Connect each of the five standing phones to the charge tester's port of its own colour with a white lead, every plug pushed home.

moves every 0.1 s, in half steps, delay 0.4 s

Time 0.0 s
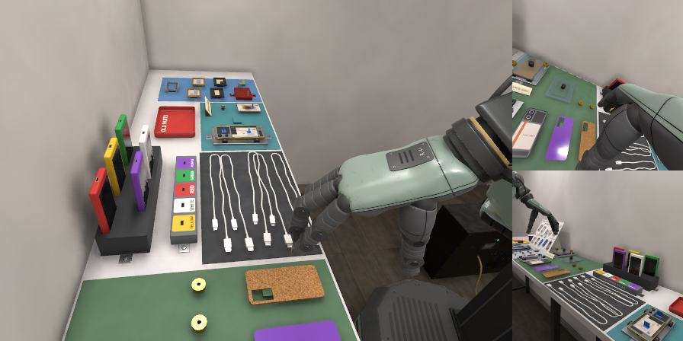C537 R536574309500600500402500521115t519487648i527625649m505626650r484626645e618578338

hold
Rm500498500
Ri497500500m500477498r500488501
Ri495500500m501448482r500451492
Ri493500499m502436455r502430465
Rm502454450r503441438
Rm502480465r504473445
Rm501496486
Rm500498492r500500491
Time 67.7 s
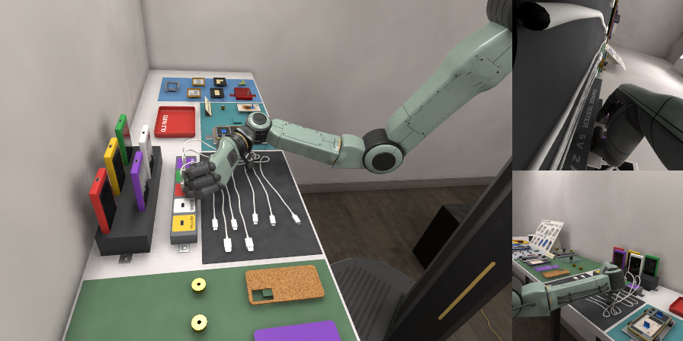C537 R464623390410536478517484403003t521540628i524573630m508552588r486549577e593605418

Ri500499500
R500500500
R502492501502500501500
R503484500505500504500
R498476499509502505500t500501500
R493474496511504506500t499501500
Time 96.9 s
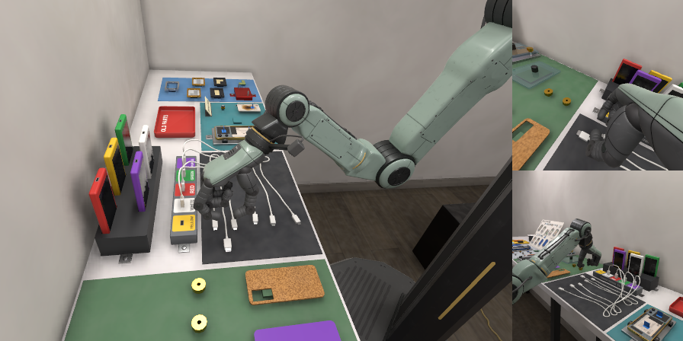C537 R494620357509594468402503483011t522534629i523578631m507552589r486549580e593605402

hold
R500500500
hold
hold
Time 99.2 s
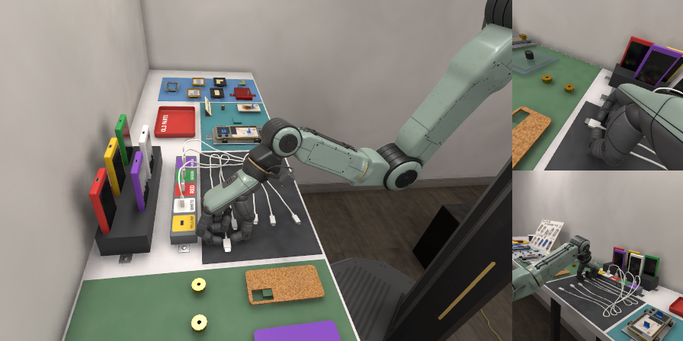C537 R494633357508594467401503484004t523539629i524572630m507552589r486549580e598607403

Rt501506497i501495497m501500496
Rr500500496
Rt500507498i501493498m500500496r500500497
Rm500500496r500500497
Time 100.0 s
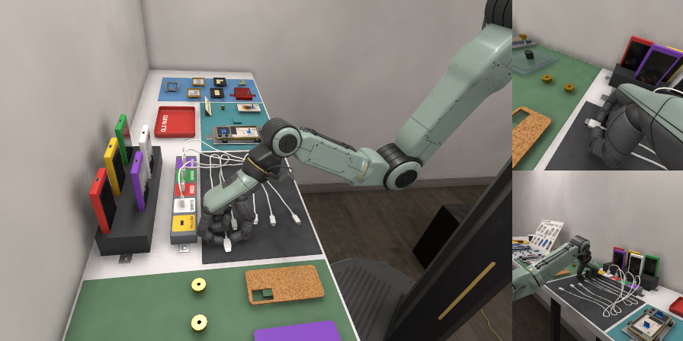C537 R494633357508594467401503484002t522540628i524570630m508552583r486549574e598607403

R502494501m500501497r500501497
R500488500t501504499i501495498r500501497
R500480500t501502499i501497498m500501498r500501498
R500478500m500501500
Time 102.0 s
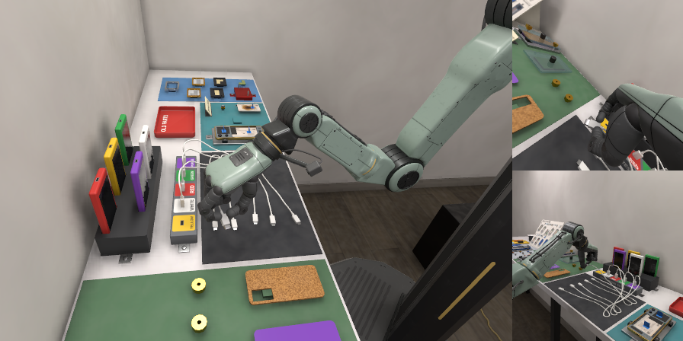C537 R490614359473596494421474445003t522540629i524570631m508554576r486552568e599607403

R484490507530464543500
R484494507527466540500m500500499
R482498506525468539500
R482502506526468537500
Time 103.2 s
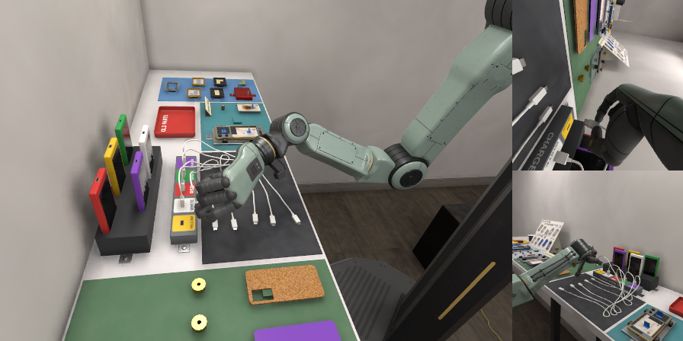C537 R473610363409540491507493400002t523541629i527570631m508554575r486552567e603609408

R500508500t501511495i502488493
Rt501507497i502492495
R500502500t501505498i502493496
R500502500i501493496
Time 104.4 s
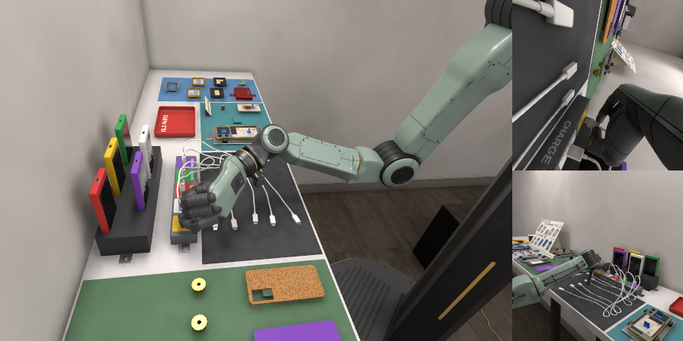C537 R467617362407535489511497401003t524540629i524569631m508554575r486552567e599607408

R500504500
R500504500
R499502502
R500502500
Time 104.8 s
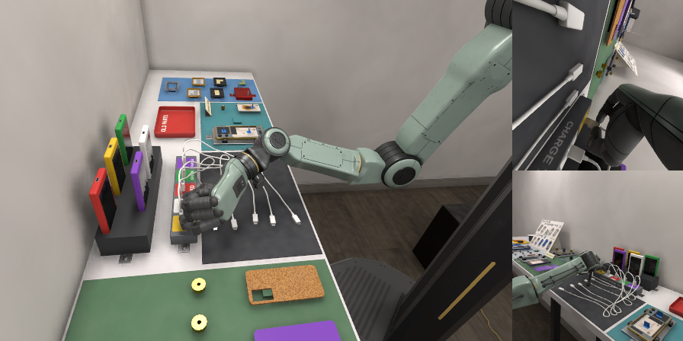C537 R467618362406533489512500401003t524540629i524569631m508554575r486552567e600608408

R501504498
R500504500
Rt500507497i502492496
R500504500t500509496i502491495
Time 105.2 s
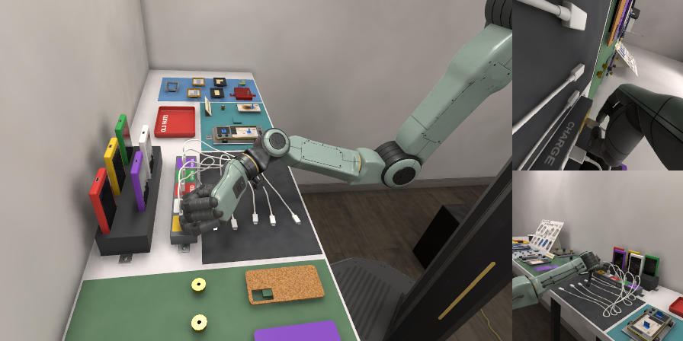C537 R467618362406533489512500401003t524540629i524569631m508554575r486552567e600608408

Rt500510495i502490494
Rt501511495i502489494
Rt501513494i502488493
Rt502513494i503487493
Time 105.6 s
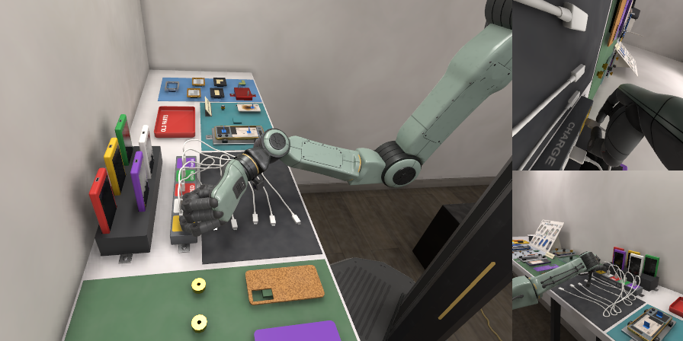C537 R468618362406533489512500401003t523540629i525569631m508554575r486552567e600608408

Ri502487492
Rt502514493i502486491m500500501
Rt503522488i503479486r500500501
R499500502t504523487
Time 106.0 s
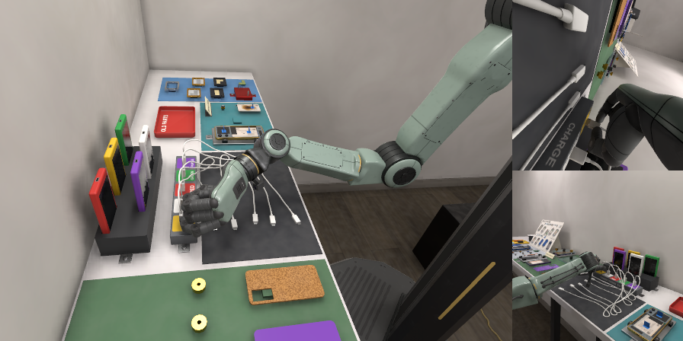C537 R468619362406533489512500401003t522540629i525569631m508554575r486552567e600608408

R499502502t504526485i505477484r499500500
R499504502r500500499
R499508502
Rm500500499
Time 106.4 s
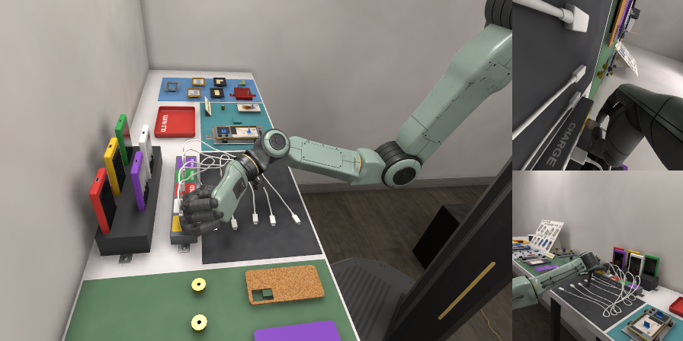C537 R468619362406533489512500401003t522540629i525569631m508554576r486552568e600608408

R500508500
R500510500
hold
R499510502500500500500
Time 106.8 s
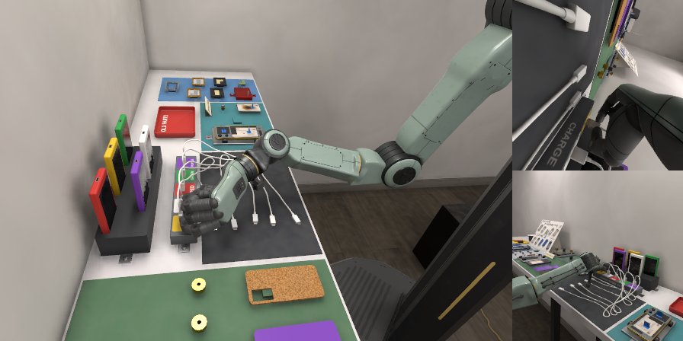C537 R468619362406533489512500401003t522540629i525569631m508554576r486552567e600608408

hold
R499512502
hold
hold
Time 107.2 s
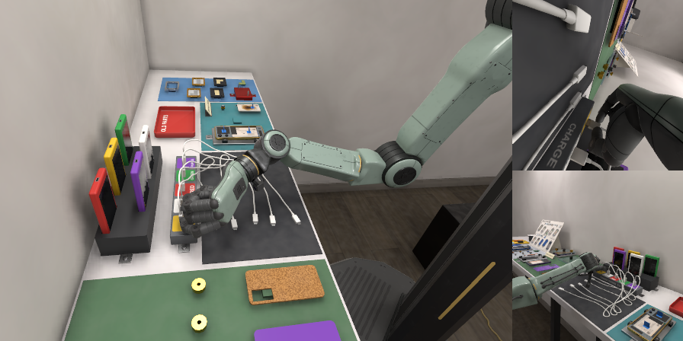C537 R468619362406533489512500401002t522540629i525569631m508554575r486552567e600608408

hold
R497506503
R499504504
R499502504496500499500
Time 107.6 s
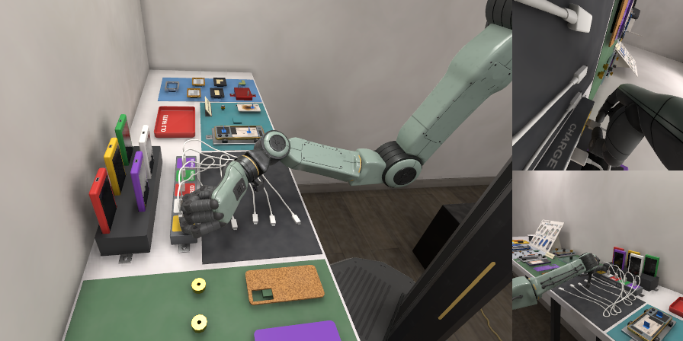C537 R468619362406533489512499401002t521540629i525569631m508554575r486552567e600608408

R501504506491500498500
hold
R499508504
hold
R499510502
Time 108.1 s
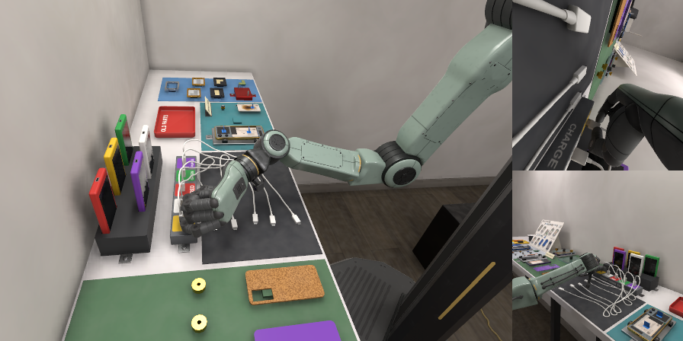C537 R468619362407533487512496401002t522540629i525569631m508554575r486552567e600608408

R499512502
hold
R500514503
R499514504t506526484
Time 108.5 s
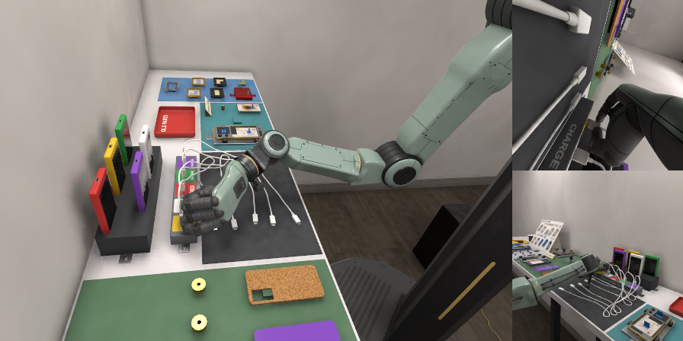C537 R468619362406533487512495401002t522540629i525569631m508554575r486552567e600608408

hold
R497508500
hold
R500506500
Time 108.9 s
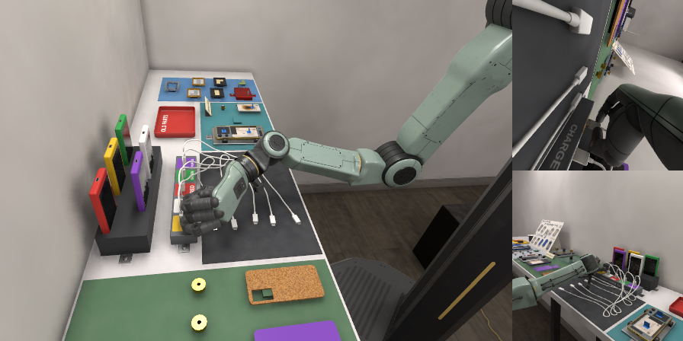C537 R468620362407533487512496401002t521540629i525569631m508554575r486552567e601608408

hold
hold
hold
hold
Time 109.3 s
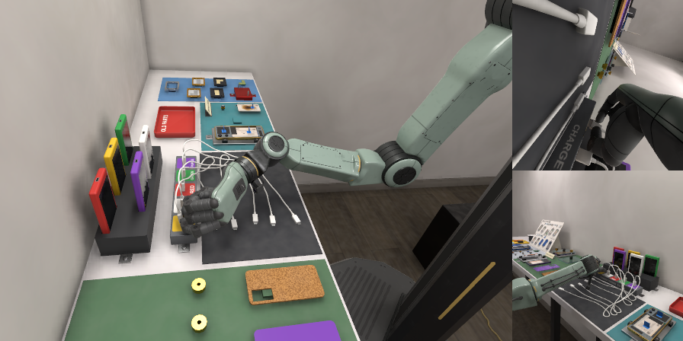C537 R468620362406533488512496401002t524540630i525569631m508554575r486552567e600608408

hold
hold
R504504498509500502500
R505502497516500503500
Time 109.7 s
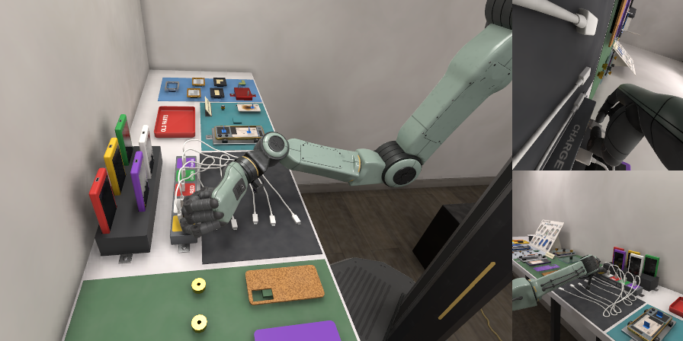C537 R468620362406533488512496401002t524540630i525569631m508554575r486552567e600608408

R504504498512500502500
R501504498
hold
R501506498
hold
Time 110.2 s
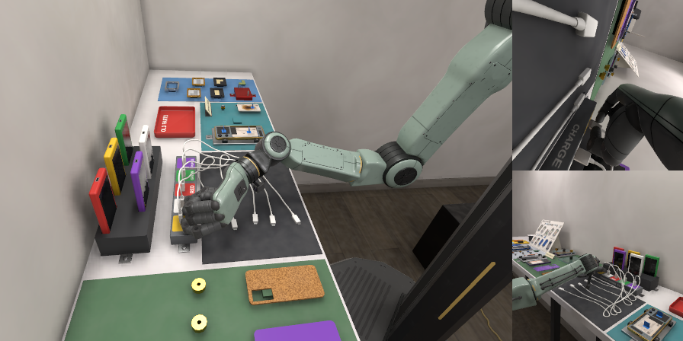C537 R468620362406533490512503401002t524540630i525569631m508554575r486552567e601608408

R501508498
hold
hold
hold
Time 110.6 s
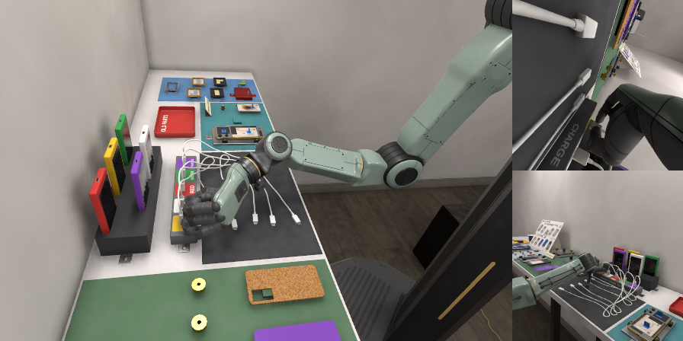C537 R468620362406532490511504401002t524540630i525569631m508554575r486552567e601608408

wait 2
R500506500t501514492i502488493
R500504500t501500500i500499500
Rt500499500i500501500
Rt500499500
R500492500498498499500t500499500i500502500
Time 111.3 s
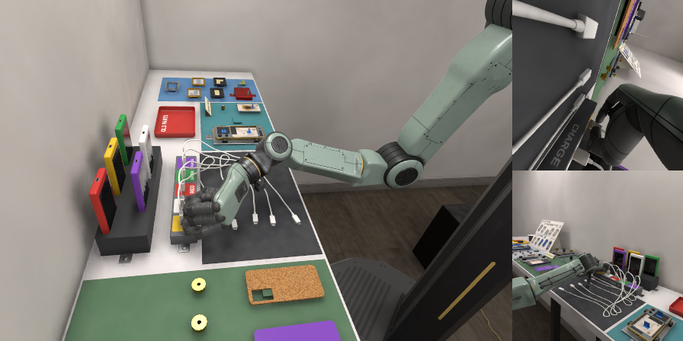C537 R468620362406532490511504401002t524540630i525569631m508554575r486552567e601608408

R500484500494498498500t500498500i500502500
R496478502488496498500t500497500i500504500m500500501r500499501
R490478502487496497500t499498500m500499504r500499503
R486482501490496497500r500499503
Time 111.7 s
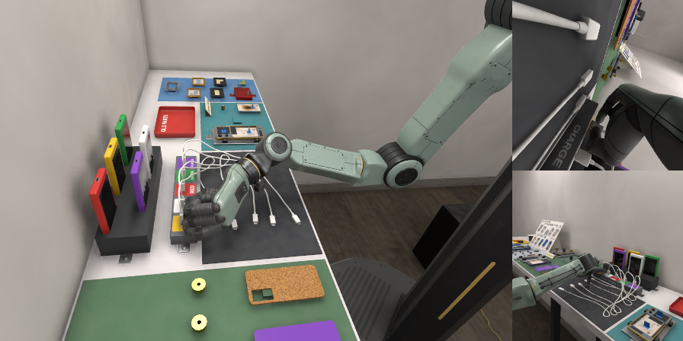C537 R469620362406533490512503401004t524539630i525570631m508554575r486552567e601608408

R486488499493498496500t499501499i499501500m500499506r500499505
R490494500496498499500t499502499m500500507r500499506
Rt499502499m500500507r500499506
Rm499500506r500499506
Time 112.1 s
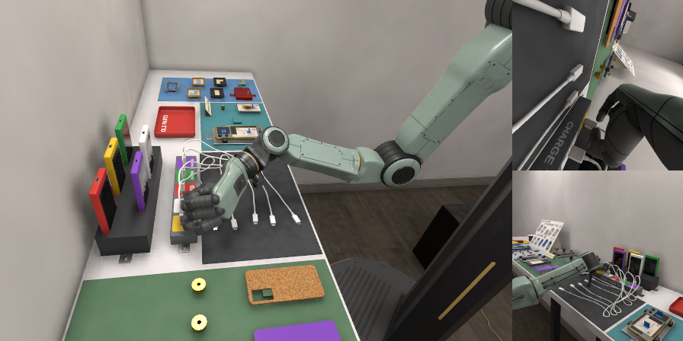C537 R467616362407534485514495401008t524536630i525573631m508554578r486551569e598607409

hold
Rt499501500i500498500m500500503r500499503
Rt500504500i501495500
Rt500504500m500500501
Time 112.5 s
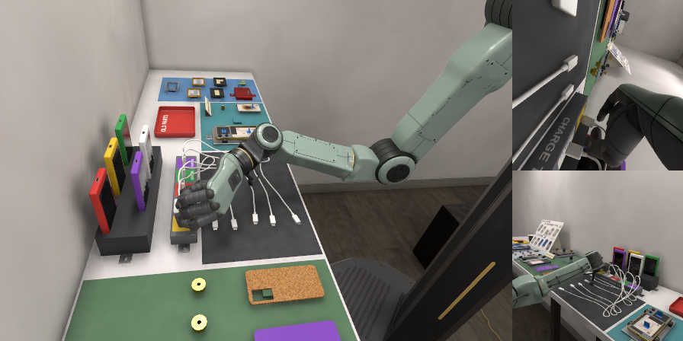C537 R466615362408534483516493402006t523538629i524574631m508553587r486549577e596606409

Rt500504500i501495500
Rt499503500i500495500
Rt500503500i500495500
Rt500504500i500495500
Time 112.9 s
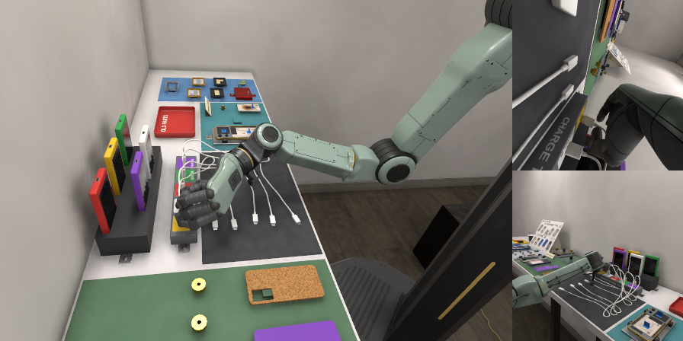C537 R465615362408534483516493401002t522540629i524571631m508553589r486548580e596606409

Rt500504499i501495499
Rt500505499i501495499
Rt500505499i501495498
Rt501506497i501494497r500500499
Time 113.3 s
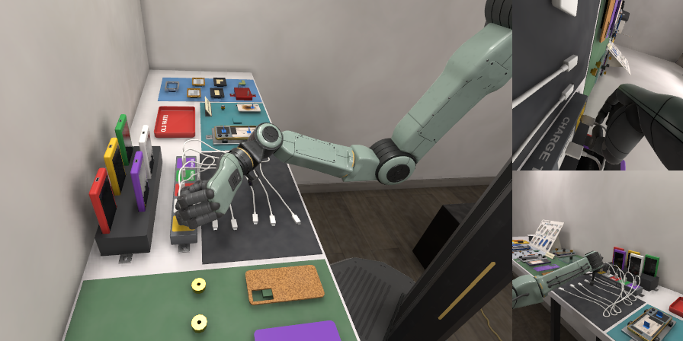C537 R466615362408534483516493401000t522544629i525565631m508553589r486548580e596606409

R500500500t502515491i503485491m500500496r500500497
Rt502516490i503484490r500500496
R500504500t502514492i503487492m500500496r500500496
R501508498t501513493i502489493m500500496r500500496
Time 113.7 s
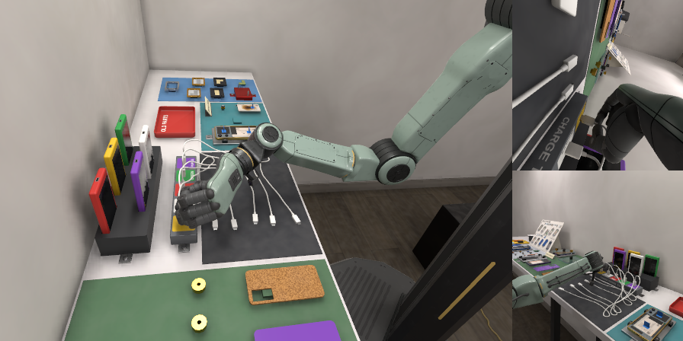C537 R466615362408534483516493401000t522546630i525564632m508553589r486548580e596606409

R501512498m500500496r500500497
R501516498t502516491i503486491m500500496r500501497
R500518500t503519489i503483489m500500496r500501497
R500518503t504522486i504480486r500501497
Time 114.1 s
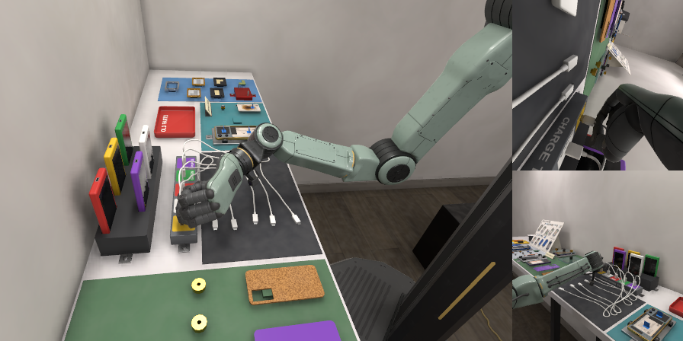C537 R465615362407534483516493401000t523548628i526560629m508553585r486548575e596606409

R500518500t505524484i505478484m500500497r500501497
R500518497t505526482i505476482m500501497
R500518500t506527481i506475481r500501498
R500520503r500502498
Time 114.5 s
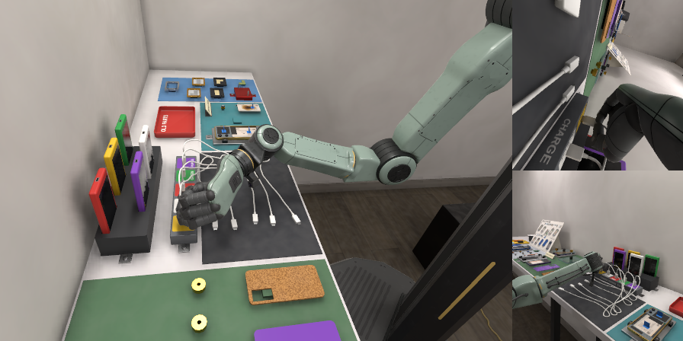C537 R466616362407533483516492401000t522549628i526561629m508553580r486549571e597606409

R500520500i506475480
R500520497
R500520500
R500520503
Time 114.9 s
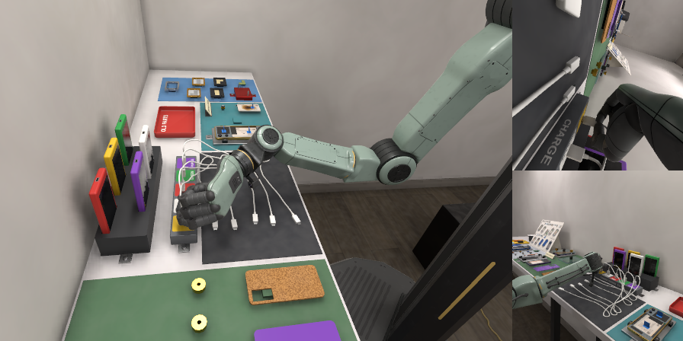C537 R466616362407534483515492401000t522549628i526561629m508554576r486550568e597607409

hold
hold
R500510500
R500504500
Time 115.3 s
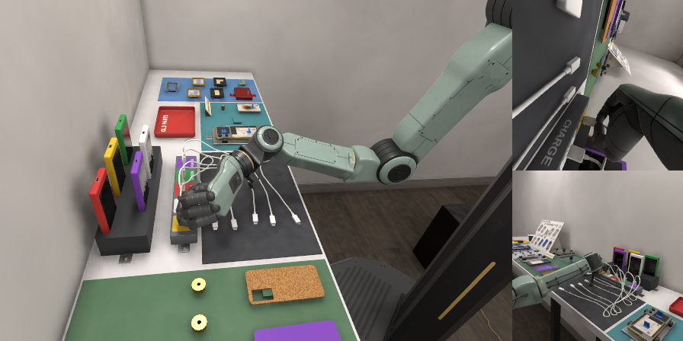C537 R466617362407534483515492401000t521549628i526561629m508554576r486552567e597607409

R500504500
hold
hold
R502508501
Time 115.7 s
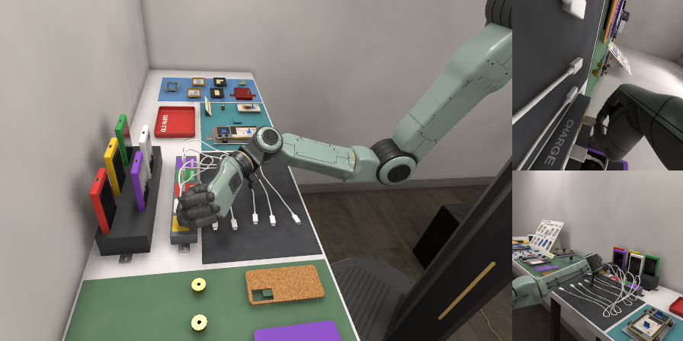C537 R466617362408534483515493401000t522549628i526561629m508554576r486552567e597607409

R500512500
R500514503
R500518503
hold
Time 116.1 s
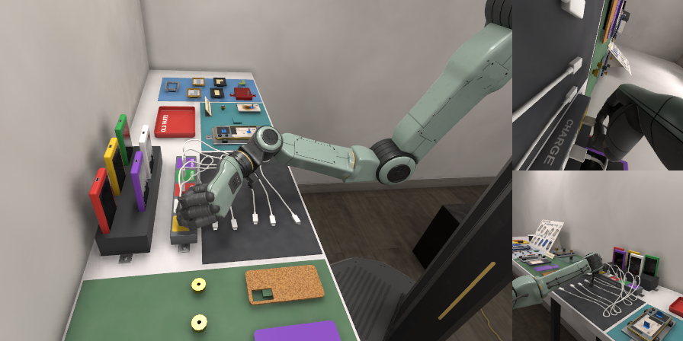C537 R466617362407534483516492401000t522549628i526561629m508554576r486552567e597607409

R501518498
R500518500
hold
R500514500
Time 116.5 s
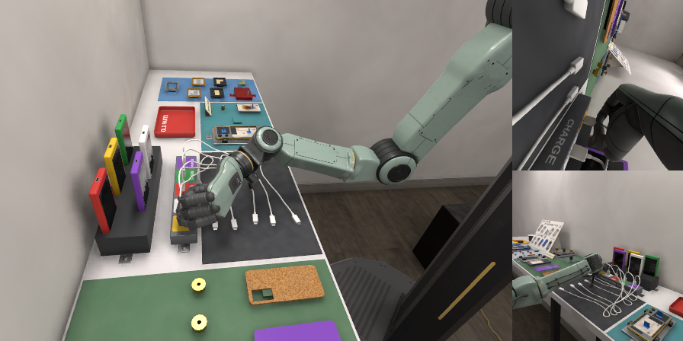C537 R466617362407534483515492401000t521549628i526561629m508554576r486552567e597606409

R500510500
R500508500
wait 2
R502508501t505524483i505478483r500500501
R502506501t503511492i502492493m500499505r500498505
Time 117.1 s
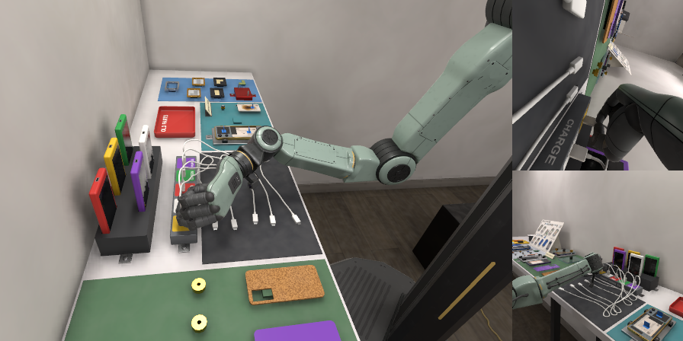C537 R465617362408534483515492401000t522549628i526561629m508554576r486552567e596607409

Rt501494500i499508500m500499511r500500508
Rt501488502i498515502m500499508r500498510
R506504499t501486502i498516502r500498508
R508502499t500489501i498513501m500500503
R514496499t500496500i499503500
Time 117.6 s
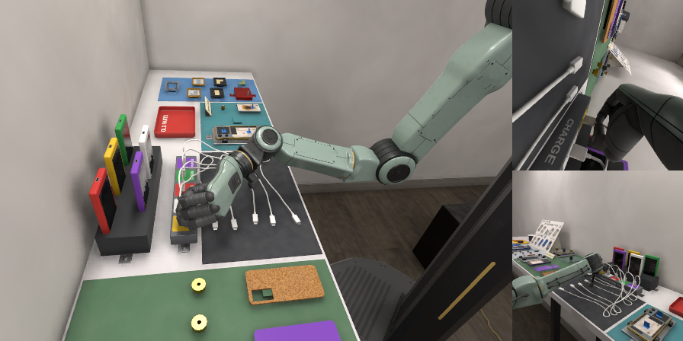C537 R465617362407534483515493401000t521548627i526562628m508552581r486550572e597607409

R524494499i500498500m500500504
R537482502t500502500
R547470505498502499500
R552462509492512488500
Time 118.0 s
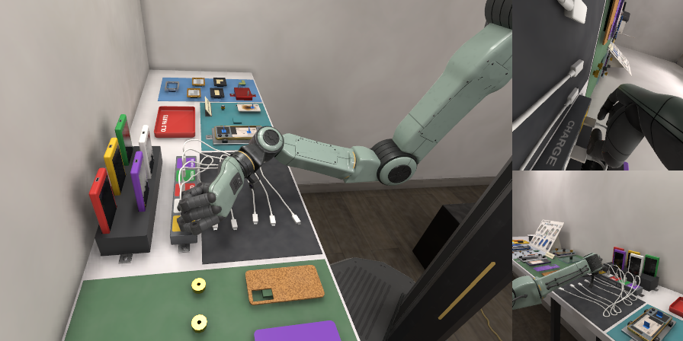C537 R467617362408534483516493401012t522535629i523579630m508552587r486548580e598607409

R556458510483520476500
R549464509477526471500
R536474509474528468500
R529480508475528467500
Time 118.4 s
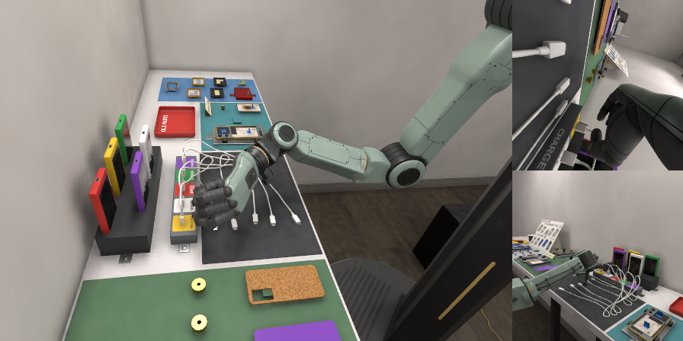C537 R479611364409540487509488401008t522537629i524576630m508552590r486548580e607610409

R526484509475530467500
R526486509474530466500
R528486510472532464500
R530490511472532462500
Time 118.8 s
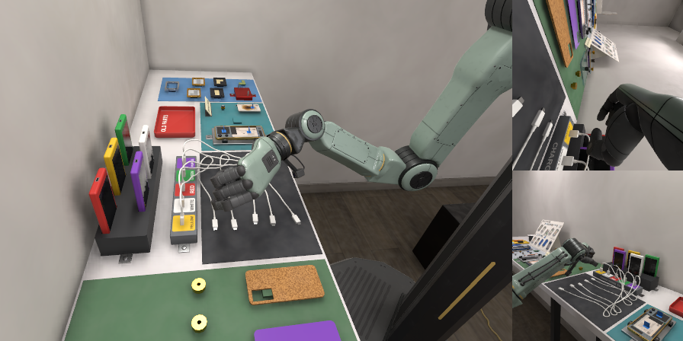C537 R487606366418557495487472405008t522537629i524576630m508552590r486548580e614611409

R530494511471534460500
R531496513470538457500
R534498515467538455500
R535502514467538455500
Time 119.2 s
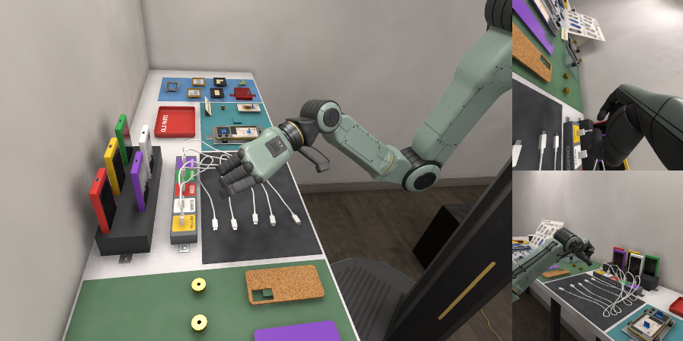C537 R494604368436577499456462419008t522537629i524576630m508552590r486548580e615611409

R535508514467540455500
R537514515467540455500
R539520516468538453500
R540530517468538453500
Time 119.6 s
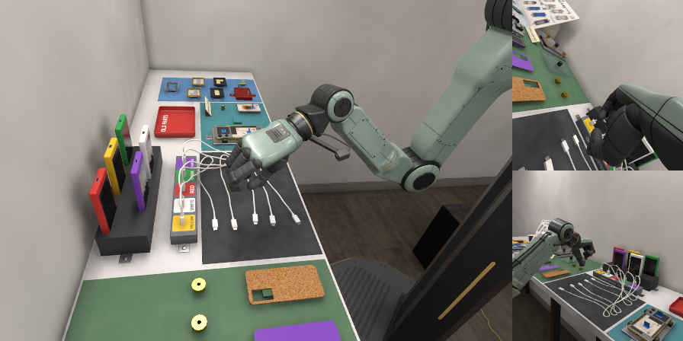C537 R503605371463593493424465446008t522537629i524576630m508552590r486548580e613611408

R540544517469536456500
R539564516475530467500
R533572514485520477500
R521564507493508489500
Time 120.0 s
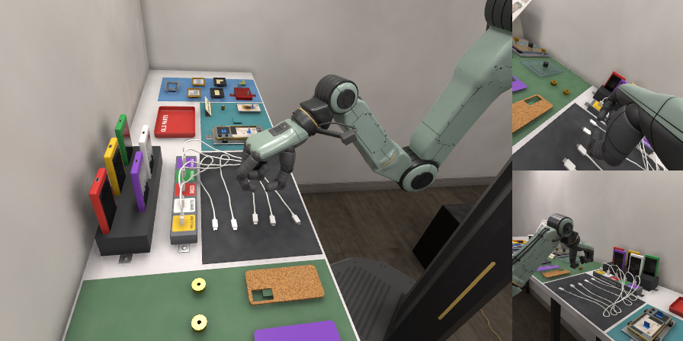C537 R514611374495596472402490483008t522537629i524576630m508552590r486548580e613611409

R509546502
R502524501
hold
R500498500500500500500
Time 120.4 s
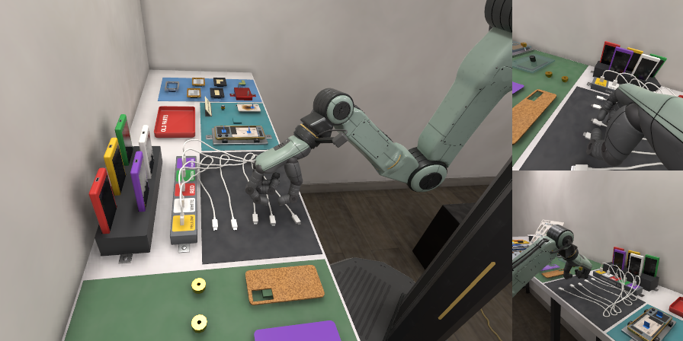C537 R520623376504593462400503495008t522537629i524576630m508552590r486548580e623612411

hold
hold
R518500500500490500500
R538502500500476500500
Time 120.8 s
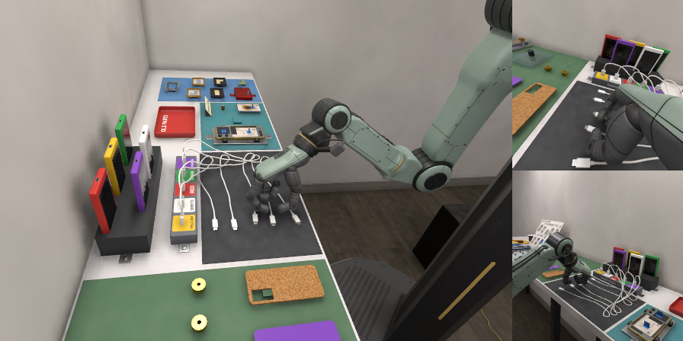C537 R520626376504593462400503495008t522537629i524576630m508552590r486548580e624612411

R553506502500464500500
R553512502500458500500
R538522500500466500500
R523530501500482500500
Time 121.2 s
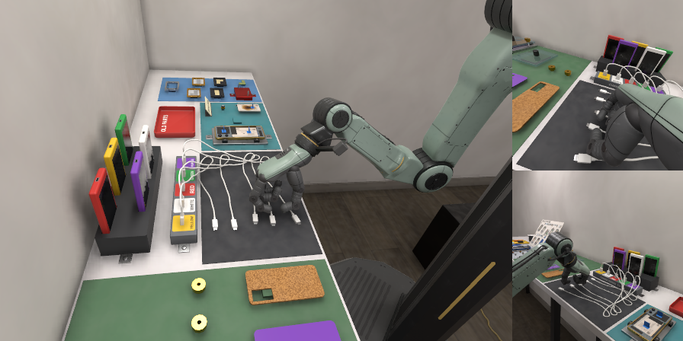C537 R524627376507593463401503487008t522537629i524576630m508552590r486548580e626613411

R514524501501492498500
R509510502
R509502505
R513500506
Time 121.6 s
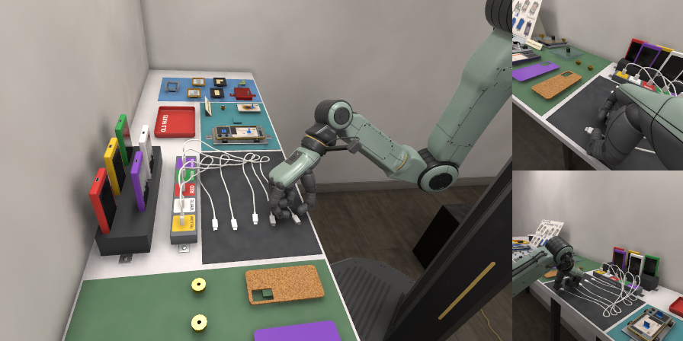C537 R533631376515593466407502464008t522537629i524576630m508552590r486548580e630613411

R513500506
R512500505
R506496502
R500490500
